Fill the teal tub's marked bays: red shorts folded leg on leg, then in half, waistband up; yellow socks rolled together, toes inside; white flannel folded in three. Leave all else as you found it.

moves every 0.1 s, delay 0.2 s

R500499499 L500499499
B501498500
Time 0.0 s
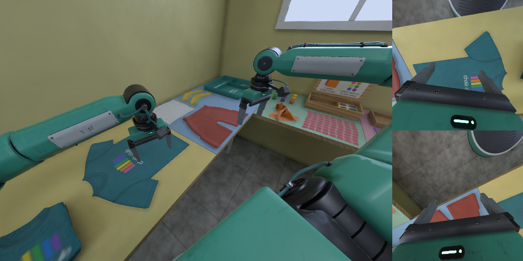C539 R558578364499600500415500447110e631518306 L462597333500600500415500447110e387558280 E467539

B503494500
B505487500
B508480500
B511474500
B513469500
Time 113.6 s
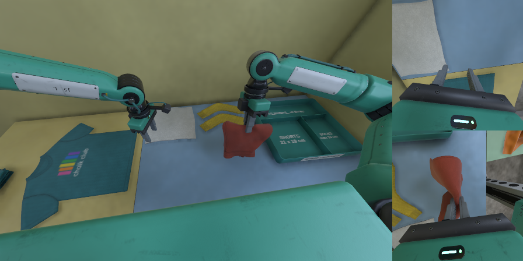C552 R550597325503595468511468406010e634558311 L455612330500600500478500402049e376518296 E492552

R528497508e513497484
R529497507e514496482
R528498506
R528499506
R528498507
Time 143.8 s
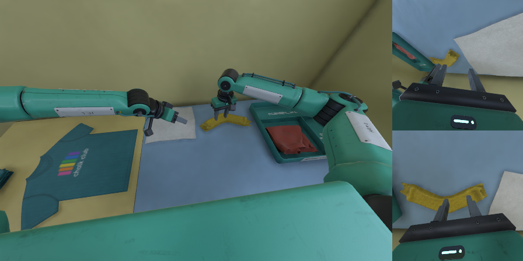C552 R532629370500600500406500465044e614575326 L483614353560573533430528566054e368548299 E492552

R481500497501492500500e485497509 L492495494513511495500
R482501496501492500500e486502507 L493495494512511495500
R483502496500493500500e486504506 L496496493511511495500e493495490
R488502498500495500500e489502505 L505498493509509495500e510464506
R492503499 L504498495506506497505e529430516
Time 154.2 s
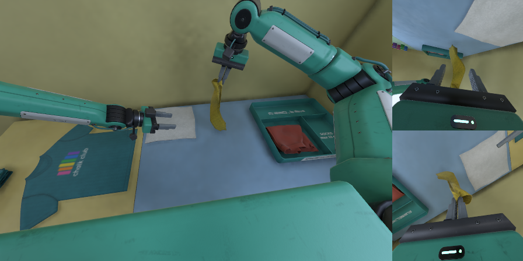C552 R526575371485598511405482525004e614554328 L476609347585544530467499594059e369525293 E492552

R491485493503513506500
R490486492503514506500
R490487491503514505500
R489487491503513505500
R488487491503513506500
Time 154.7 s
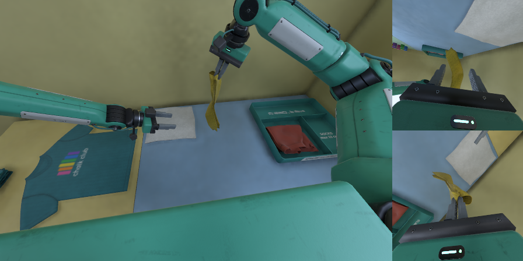C552 R521567367479595521417471548004e614552328 L476609347585544530467499594059e369525293 E492552

R488487491503513506500
R488488491503513506500
R488490491503514506500
R489491491504514505500
R489491491504513505500
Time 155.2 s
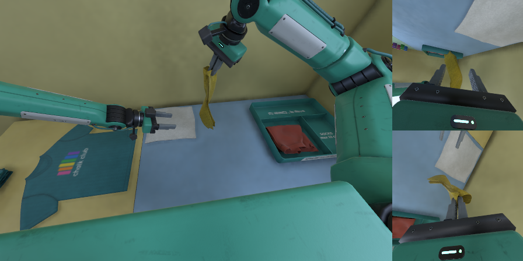C552 R514561363476591533435460565004e611549329 L476609347585544530467499594059e369525293 E492552

R489492491504513505500
R490493492504513505500
R490493492505513505500
R491494492505512505500e489492504
R492495493504511504500e490492504
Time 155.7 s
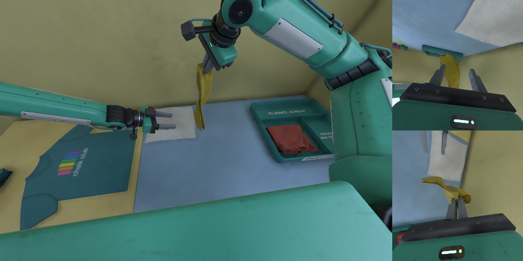C552 R508557358478585547460448575004e606545332 L476609347585544530467499594059e369525293 E492552

R494496494503509503500e491493503
R496498496502506502500e493496502
R498498497e496501502
Re498502501
hold
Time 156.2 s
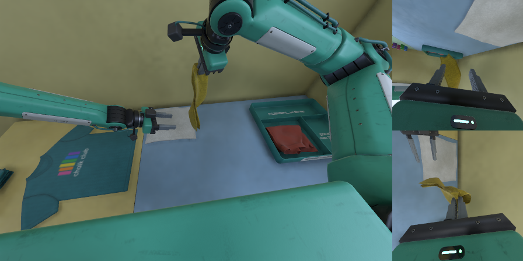C552 R505556356481582554473443577004e602542333 L476610347585544530467500594059e369526293 E492552

hold
hold
hold
hold
hold
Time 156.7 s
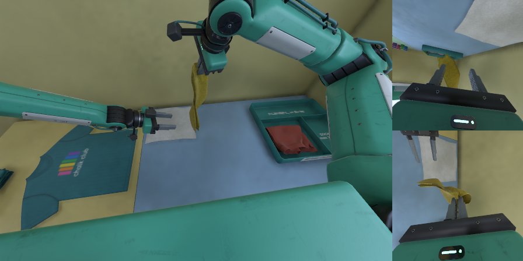C552 R505556356481582554473443577004e602542333 L476610347585544530467499594059e369526293 E492552

hold
R500499499
hold
hold
hold
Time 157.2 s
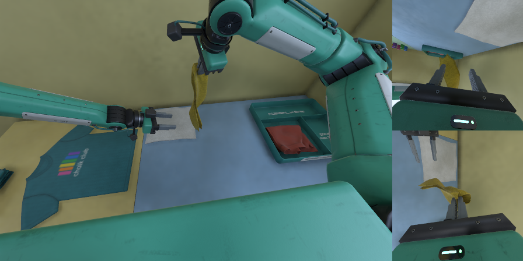C552 R504556356481582554473443577004e602542333 L476610347585544530467499594059e369526293 E492552

hold
hold
hold
hold
hold
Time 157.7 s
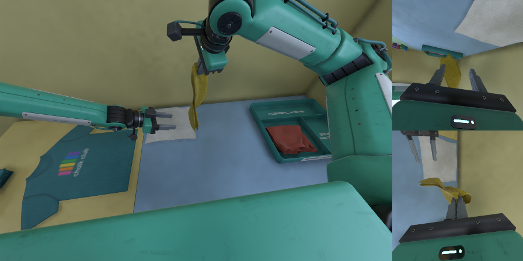C552 R504556356481582554473443577004e602542333 L476610347585544530467500594059e369526293 E492552

hold
hold
hold
hold
hold
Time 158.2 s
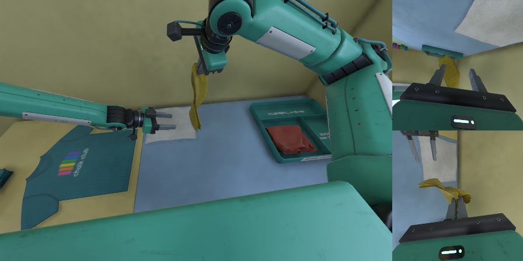C552 R504556356481582554473443577004e602542333 L476610347585544530467500594059e369526293 E492552

hold
hold
hold
hold
hold
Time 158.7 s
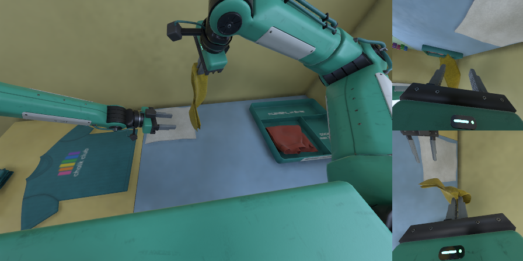C552 R504556356481582554473443577004e602542333 L476610347585544530467499594059e369526293 E492552

hold
hold
hold
hold
hold
hold
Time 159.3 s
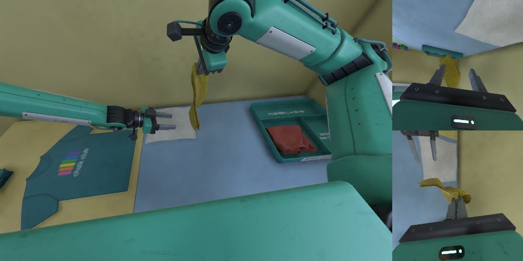C552 R504556356481582554473443577004e602542333 L476610347585544530467499594059e369526293 E492552

hold
hold
hold
hold
hold
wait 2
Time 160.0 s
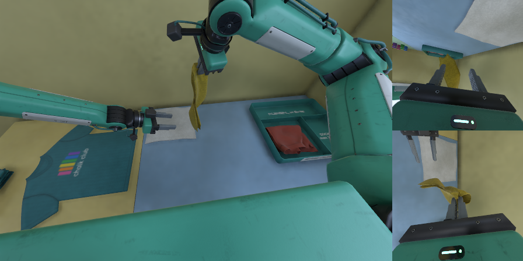C552 R504556356481582554473443577004e602542333 L476610347585544530467499594059e369526293 E492552

hold
hold
hold
hold
hold
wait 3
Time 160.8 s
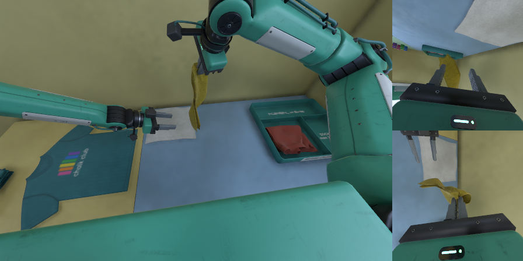C552 R504556356481582554473443577004e602542333 L476610347585544530467499594059e369526293 E492552

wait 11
R500499501500502500500 L502498498500497500500
R499499503500503500500 L503497496500494501500e477533488
R498499503501503500500 L502497494499492501500
R497499503501503500500 L501497493499492501500e468571476
R498499504500503500500e497500502 L500497493499491501500e478571477
R498499506500504501500 L500495495499488501500e488562481
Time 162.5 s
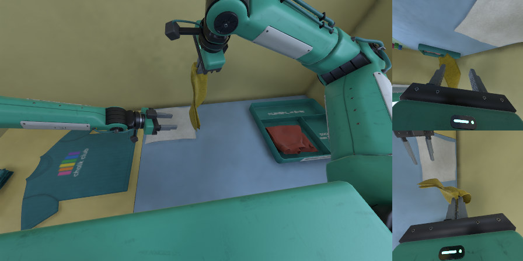C552 R504556358483582555475443578004e600542334 L477609346581545537459500591059e356549285 E492552

R498499507500505501500 L501494497499486501500
R498499507500505500500 L502495497499486502500
R498499507500505500500 L503495497499486502500
R498499507501505500500 L503495497500486501500
R498499507501505500500 L503496498500486501500
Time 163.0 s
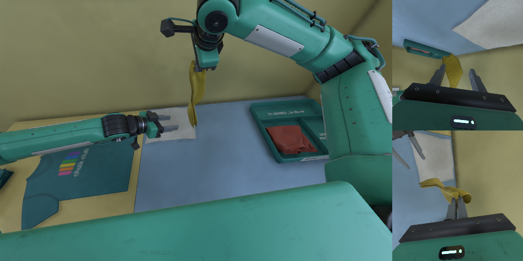C552 R502556362488582556482443580004e596541335 L477607344569549553439500579059e354574280 E492552

R497499507500505501500 L503497498499486501500
R497499507500504501500 L504498499498486501500
R498499507500504500500 L504499500499486502500
R498499507500505500500 L505499500499486501500
R497499506500505500500 L506499501498485500500
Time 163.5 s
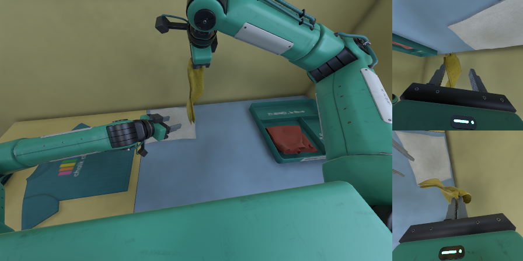C552 R501556366492582557489443581004e592541337 L479606343551552569420501560059e361583286 E492552

R497499506501505500500 L507499503498486501500
R497499507501505500500 L508499504499486501500e526501527
R498499507500505501500 L508499505499486501500
R498499507500505501500 L508498505499486501500
R497499507500504500500 L509498505499486501500
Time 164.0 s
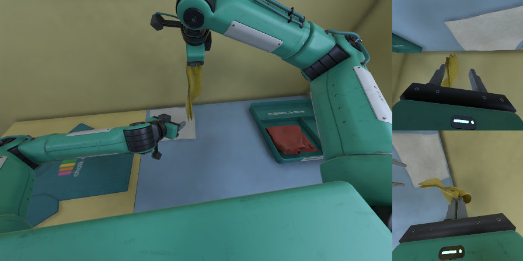C552 R499556371498582557497442582004e588540338 L482606345530554578407501536059e375587299 E492552

R497499506500504500500 L509499506498487501500
R498499505501504500500 L508499506498489500500
R499499503501503500500 L506499504499491500500e520499513
R498498502500502500500 L504499502500493501500e514494511
L502499501e507494506
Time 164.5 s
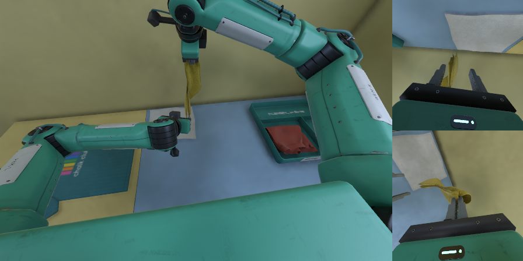C552 R498556375502582558503442582004e584539338 L486605349511557581401501513059e390589309 E492552

hold
hold
hold
hold
hold
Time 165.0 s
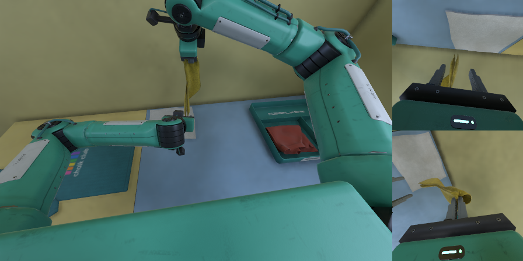C552 R497556375503582557504443582004e584539339 L487605349506557582400500508059e392587310 E492552

hold
hold
hold
hold
hold
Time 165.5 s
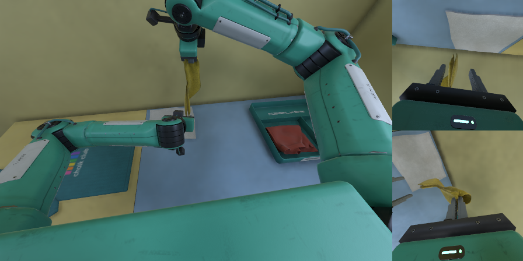C552 R497556375503582557504443582004e584539339 L487605349507557582400500508059e392587310 E492552

hold
hold
hold
hold
hold
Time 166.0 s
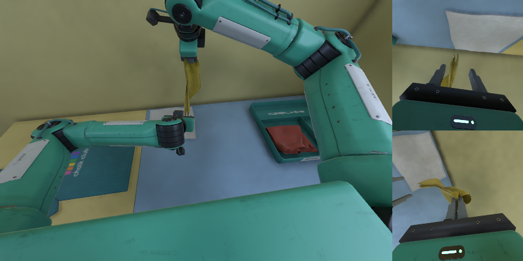C552 R497556375503582557504443582004e584539339 L487606349507557582400500508059e392587310 E492552

hold
hold
hold
hold
L503501505e500492503
